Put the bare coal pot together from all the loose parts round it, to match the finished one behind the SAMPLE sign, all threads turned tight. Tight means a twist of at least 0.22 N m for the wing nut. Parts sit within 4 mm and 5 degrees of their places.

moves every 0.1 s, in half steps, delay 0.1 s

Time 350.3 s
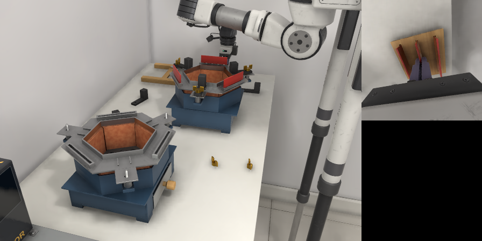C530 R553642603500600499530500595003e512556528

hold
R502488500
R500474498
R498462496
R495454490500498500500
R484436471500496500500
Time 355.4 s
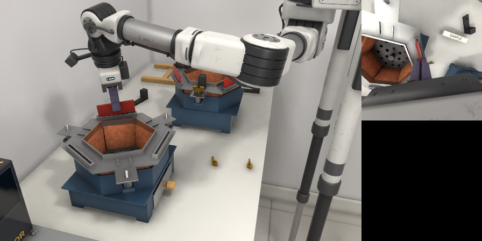C530 R460603445504599510477491597003e539555401

R498506502486500503500
R500508504490500507500
R502510502496500506500
R502510502498500504500
hold
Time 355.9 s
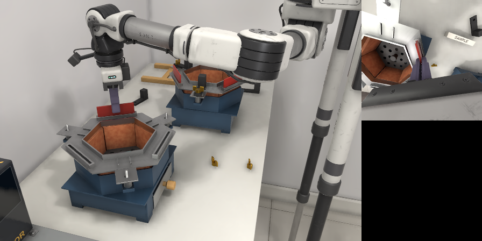C530 R459605445502600500477500597003e538553402

hold
R500502500
hold
R500502500500500500513
hold
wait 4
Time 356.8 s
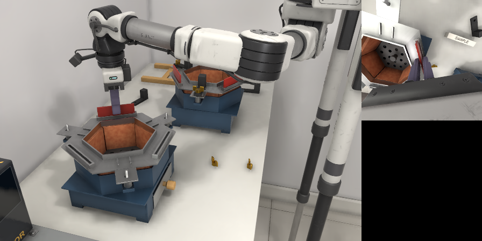C530 R459606445500600500477500597016e538553402

R500498500
R500484500
R500464502500500500526
R499440510
R496428522500498500500e487470515
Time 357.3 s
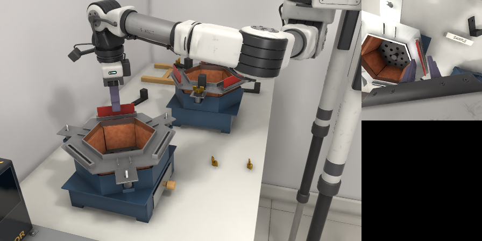C530 R459601445501600500477500597037e538551402

R491446547500494500500
R485478567500492500500
R480520584500490500500
R478552590500488500500
R478572592500488500500
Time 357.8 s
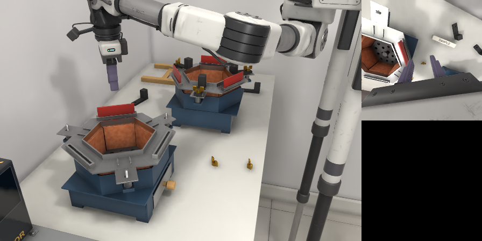C530 R456594458500600500472500596042e531546409

R478578590500490500500
R478578590500490502500
R480578590502488502500
R480578590502488502500
R478578588500488500500
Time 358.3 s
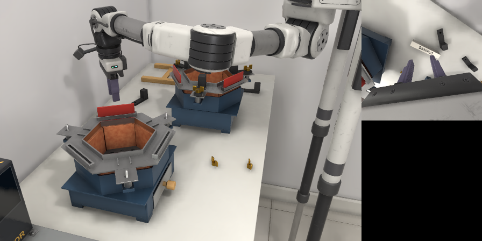C530 R451615485500600500461500592042e517554421

R480576584500490500500
R483572575500492502500
R486558555500494502500
R490540535500496502500
R495522516
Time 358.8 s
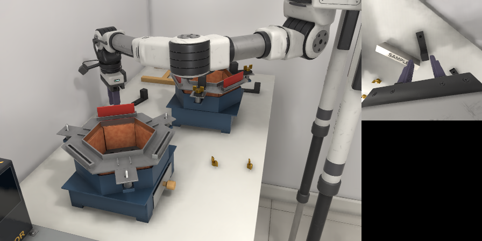C530 R446633503500600500454500589042e506564436

hold
hold
hold
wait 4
R500508500
R502520500
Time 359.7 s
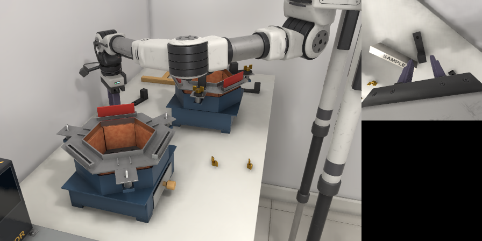C530 R446635505500600500454500589042e505565437

R502532500500500498500e498524504
R502536500
R500530500
R500522500
hold
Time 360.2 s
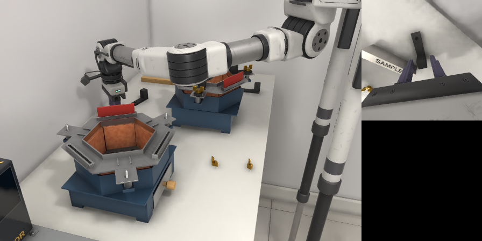C530 R446642505501600500454500589042e505570438

hold
R500500500
R500500500500500500460
R500500500500500500460
R500500500500500500460
hold
R500500500500500500472
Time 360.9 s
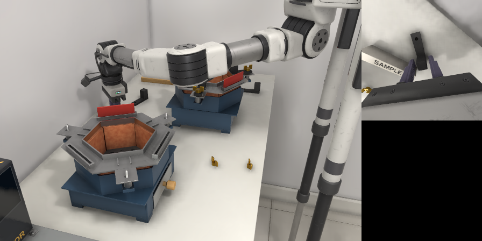C530 R446643505501600500454500589028e505570438

hold
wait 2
R500482498
R500460494
R498432478500506502500
R501414460500512500500
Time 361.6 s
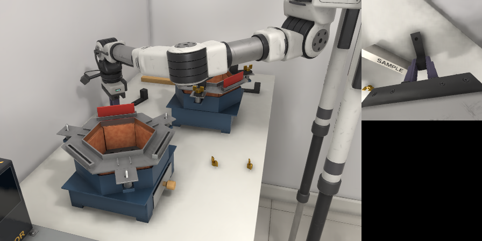C530 R446640504501600500454500589021e505568437

R499410436500518500500
R498416416500524500500
R497424400500528500500
R497426398500530498500
R499426396500530498500
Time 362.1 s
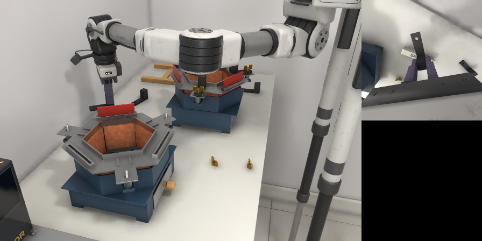C530 R446620489500600500468500595021e513557426

R497426396500528500500
R497426396500528500500
R499428396500530500500
R499432394500530500500e536480471
R496438392500530500500
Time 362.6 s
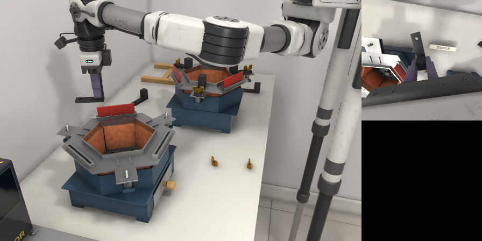C530 R445599459501600500497500600021e523549415

R496454390498532500500
R496474392498532500500
R499508406500526500500
R499534426500520500500
R497546456498512500500
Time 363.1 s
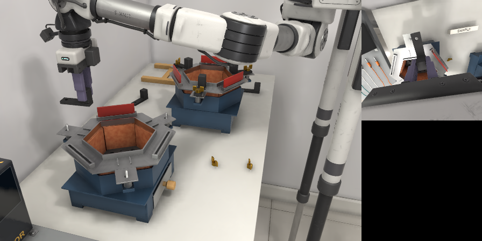C530 R444591431501600501524499597021e530547410

R499540480498506500500
R500522496
hold
R500500500
hold
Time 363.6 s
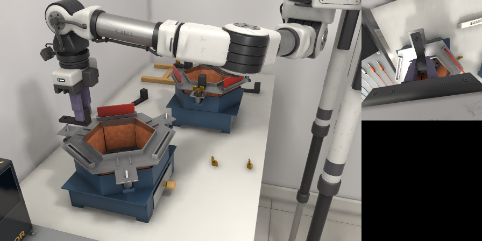C530 R443599425501600500530500596021e531551408

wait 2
R500500500
R500504498
R500508498
R500508500
R500504500
R500502500
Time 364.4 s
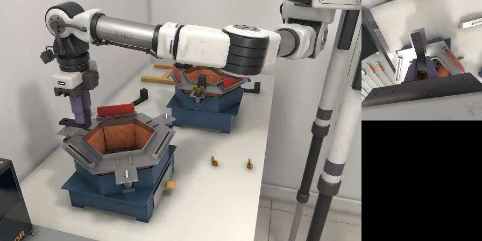C530 R443601425501600500529500596021e531552407

R500502500
R502504500
R500504500
R500506500
R500510500
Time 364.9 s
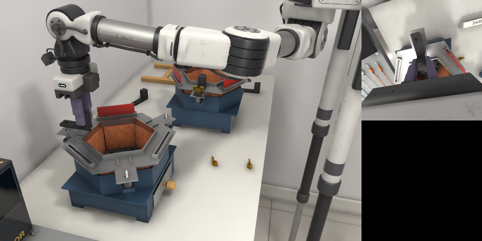C530 R444602425501600500530500596021e531553407

R500512500
R500510500
R500510500
R500510500
R500506500
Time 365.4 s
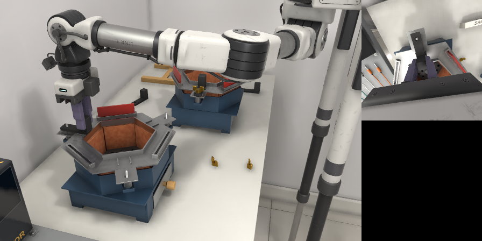C530 R443605425501600500529500596021e531554407

R500502500
hold
hold
R500502500500500500513
hold
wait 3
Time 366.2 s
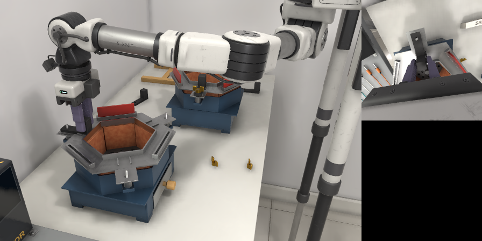C530 R443606425501600500529500596034e531554407

hold
R500492500
R500476500
R500452502500500500508
R503424510500498500500
R506418526500494500500
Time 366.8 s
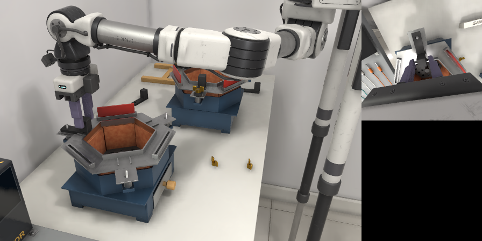C530 R443601425501600500529500596034e531552407

R510440551500486500500
R514474579500476500500
R517508601500470500500
R518532615500468498500
R520544619502466498500
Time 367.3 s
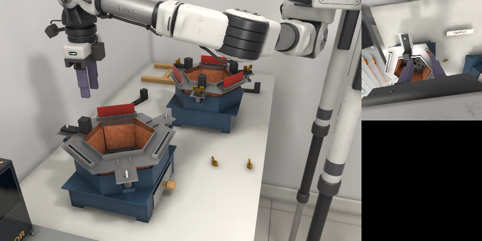C530 R446589441500600500514500599042e530545410

R520548619502464500500e473520518
R520548619500464500500e468522524
R521548621500466500500
R521548621500466500500
R520548619502464500500
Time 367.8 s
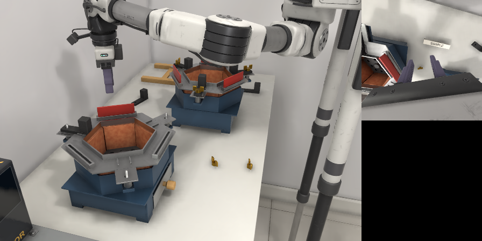C530 R452601472501600499483501598042e522549416

R520548619502464500500
R520548619500464500500
R521548621500466502500
R521546621500466502500
R520546619502464500500
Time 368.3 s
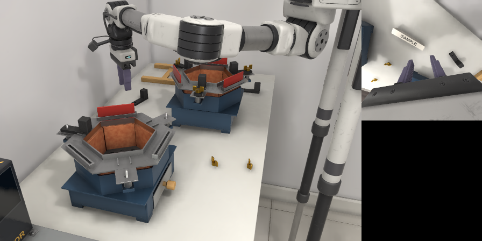C530 R458614504500600500453500588042e510552430

R520548619502464500500
R520548619500466500500e462530585
R520548617500466502500
R518548607500468502500
R516544589502474500500
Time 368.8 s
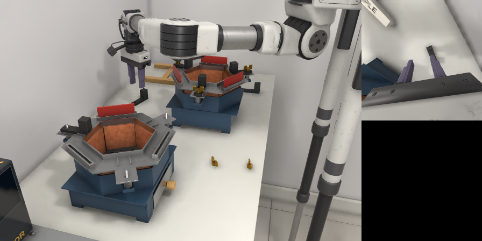C530 R463627535500600500427500569042e500559453

R510536561502482500500
R506526534500490500500
R503512512
hold
hold
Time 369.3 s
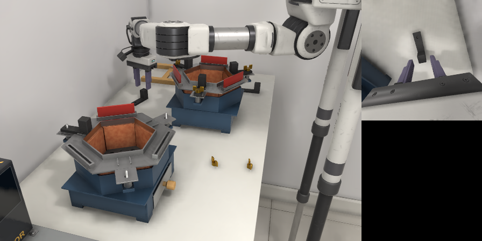C530 R466635549500600499418501558042e497563465

R500510500
R500520502
R500530502
R500534500
R502530500
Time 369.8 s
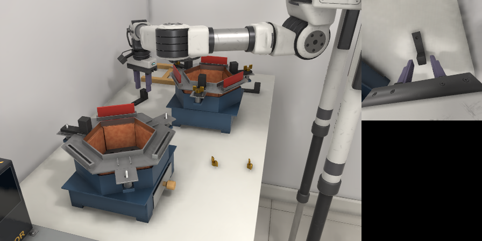C530 R466638549500600500418500558042e497565466

R502522500
hold
hold
R498500500
R500500500500500500460
R500500500500500500460
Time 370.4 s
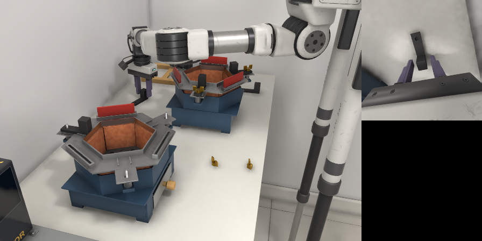C530 R467643549500600500418500558042e497567466

R500500500500500500460
hold
R500500500500500500466
hold
hold
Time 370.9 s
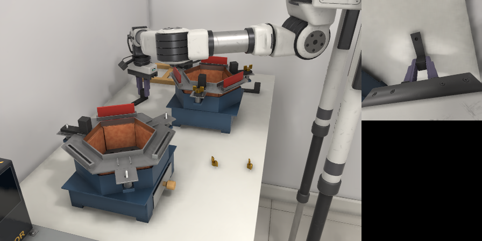C530 R466643549500600500418500558021e497567466

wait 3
R500482498
R501460490500498500500
R502436468500494500500
R502424442500490500500
R502422416500486500500
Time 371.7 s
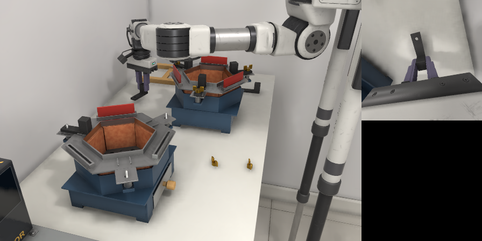C530 R467634545500600500417500555021e497563462

R505430393500484498500
R506436381500482498500
R505438377500482498500e549472396
R505436375500480500500
R503438375498480500500
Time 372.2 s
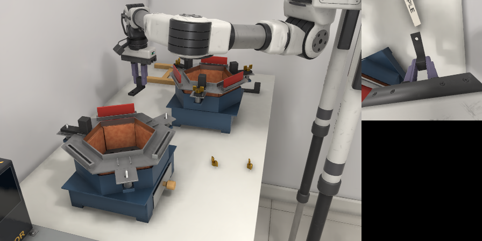C530 R468617516500600501409500542021e506553438

R505438375498480498500
R505438377500482498500
R505438377500482500500
R505440377500480500500
R505446373498480500500
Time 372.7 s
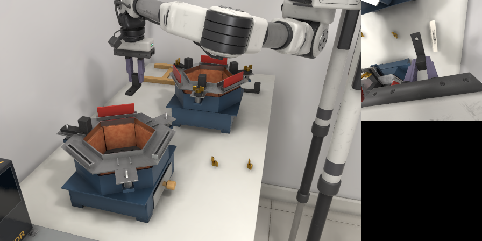C530 R469601484500600500403500526021e524545416

R503454371498480500500e571488449
R505468369500480498500
R505482367500480498500
R505492365500478500500
R507496365498478500500
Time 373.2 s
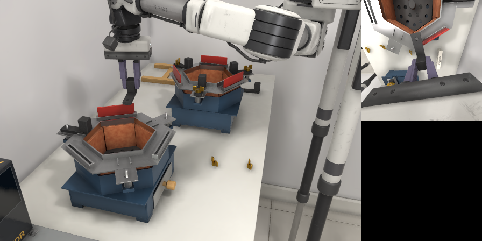C530 R469592450501600500400501507021e543542402

R506498363498478500500
R504498363498478500500
R504500363500478500500
R507504367500480500500e533518484
R506514381498482500500e521518488
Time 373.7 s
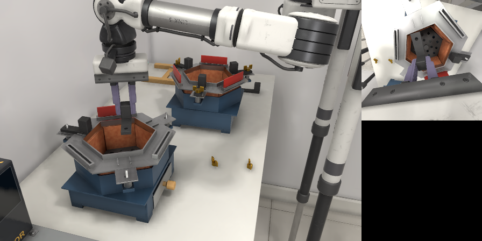C530 R471592414501600501401501487021e557543395

R503524404498484500500
R502530438498490500500
R500530468
R499518488
R500506498
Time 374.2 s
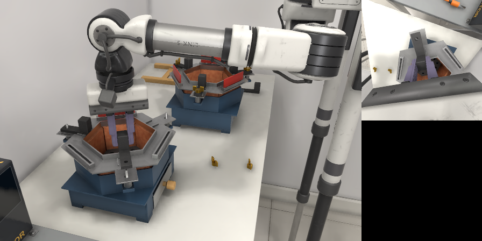C530 R471599396501600500402501478021e560548393

hold
R500498502500498500500
R500498500
R500498500500500500500
hold
R498502502
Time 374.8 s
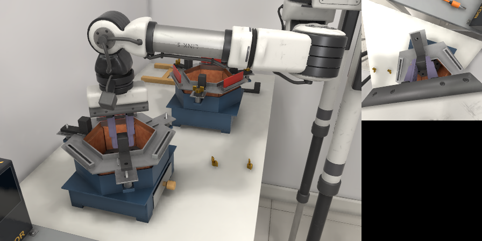C530 R471599396501600500403501478021e561548393

R498508502500498500500
R498508502498496500500
R498506500
R500504500
R500504500
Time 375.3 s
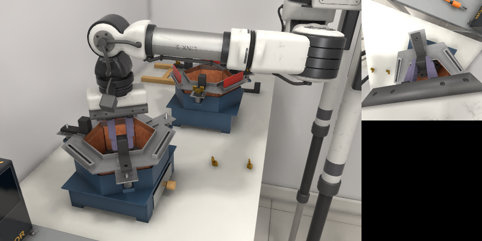C530 R471601396501600499403500476021e560549393

R500502500
R500502500
R500506500
R500508500
R500510500
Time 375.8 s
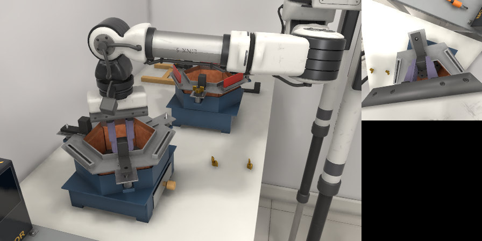C530 R471603396501600499403500476021e560549393

R500510500
R502510500
R502510500
R500510500
hold
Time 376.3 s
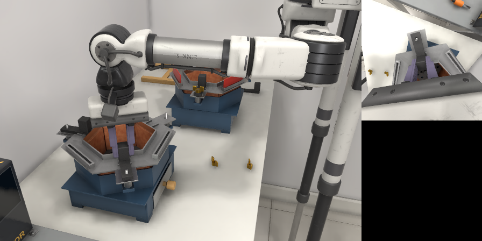C530 R471605396501600499403500476021e561551392

hold
R500498500
hold
hold
hold
hold
hold
R500500500500500500513
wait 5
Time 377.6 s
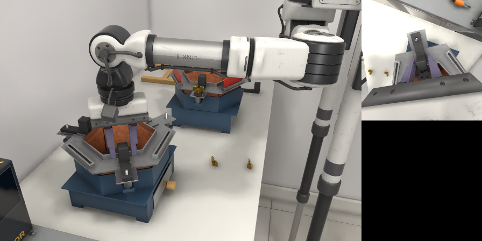C530 R471605396501600499403500476034e560551392

R500490500
R500472502
R498446506500502500508
R495424514500504500500
R493426539500508500500
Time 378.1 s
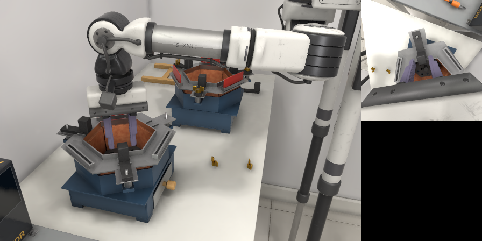C530 R470598397501600499403500477034e560548393

R489448569500514500500
R489476599500522500500
R494494617500528500500
R501504626502532500500
R505506630502534500500
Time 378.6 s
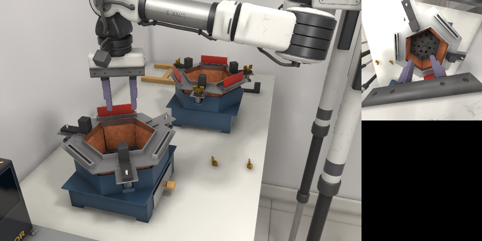C530 R469589420500600499400500495042e556541396

R509506632500536500500e463504515
R513508631500536500500
R519508629502536498500
R525508627502536498500
R531508626500536500500
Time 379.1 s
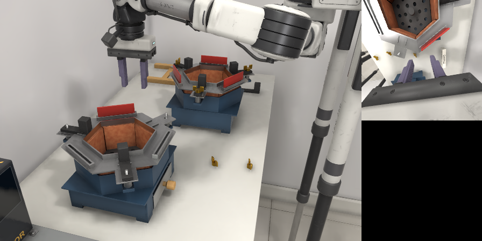C530 R473590454500600499404501527042e546541400

R535508626500536500500
R541506625502538500500
R547506623502538500500e445506538
R552506619502538500500e445504542
R558508616502540500500e445498548
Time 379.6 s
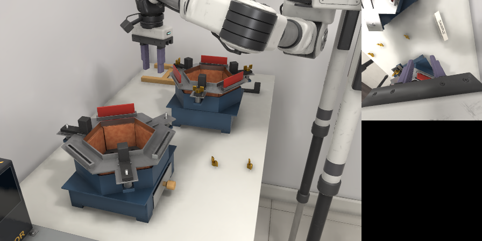C530 R483592486500600499418500558042e533540409

R566508612500540500500e446494554
R572508609500538500500
R578506605502538498500
R583506600502540498500
R589508596500538500500
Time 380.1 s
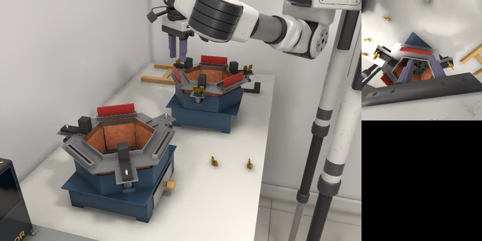C530 R502594514500600499444500583042e519538424

R593508594500538500500e450492584
R596508587502538500500e454496591
R600506583502538498500e459494597
R604508577502536498500e465492605
R605514573500534500500e470492612
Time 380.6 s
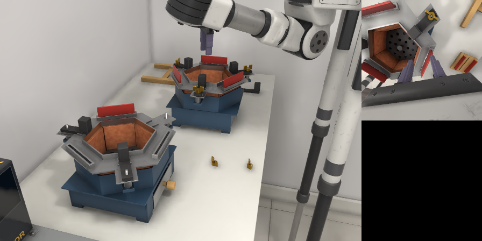C530 R525596535500600500472500596042e506536447

R603528567500532500500
R598546559502532500500
R594564552502530498500
R589576546500526498500
R587584542500524500500
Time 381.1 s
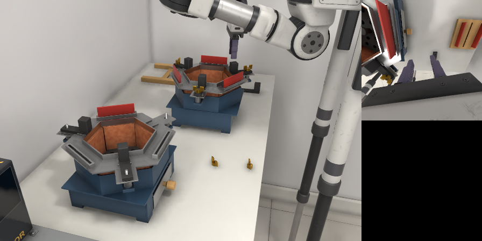C530 R554607553500600500504500600042e501536478

R587588540502524500500e506542620
R587586534502522500500e514550617
R582584528502520500500
R568572519502516500500
R545552511500510500500
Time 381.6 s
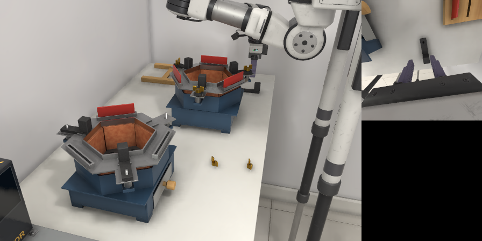C530 R576629561500600500524500597042e504546509

R524532504
hold
R502502500502500498500
hold
hold
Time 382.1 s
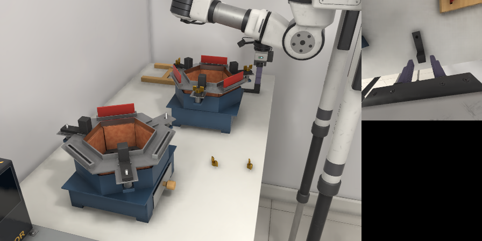C530 R581635562500600500527500596042e507550518

R498510500
R498520498
R498530498
R500532498
R500528500
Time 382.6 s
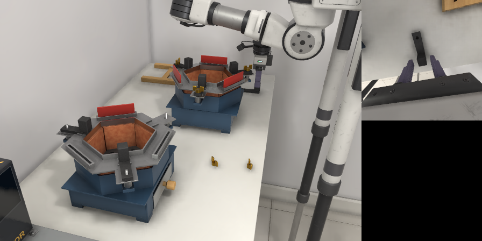C530 R580639562500600500527500596042e506552518

R500520500
R500510500
hold
R500500500
R500500500500500500460
R500500500500500500460
R500500500500500500460
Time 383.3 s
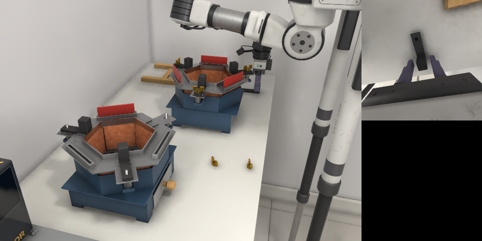C530 R580643562500600500527500596042e506555519

hold
R500500500500500500460
hold
hold
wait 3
R496482500500502500500
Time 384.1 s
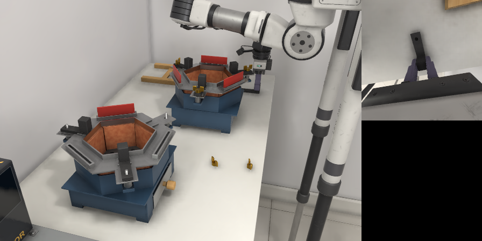C530 R580643562500600500527500596021e506555519

R488460499500504500500
R470432494500508500500
R451412489500514500500
R431404483500522500500
R418404474498526500500
